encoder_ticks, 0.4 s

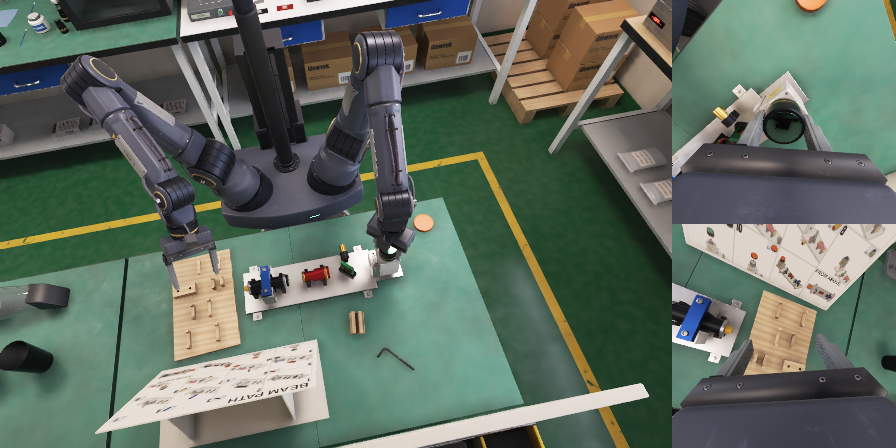R joints -60 -12 -49 133 -64 42 21, 392 -260 174, 54 -10 -84, 37 -87 34, 90. L joints -34 18 -38 112 -11 53 141, 398 239 121, 0 0 -100, 68 73 0, 53. Torso joints 498. Base. Camera 820 74 1049, -50 4 -87, 18 98 -6
1369,1910,1495,3556,1323,2521,2284,90,1661,2254,1615,3320,1918,2656,3653,53,498,0,0,2048

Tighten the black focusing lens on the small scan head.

1369,1910,1495,3556,1323,2521,2284,90,1745,2236,1720,3321,1873,2663,3165,43,498,0,0,2048
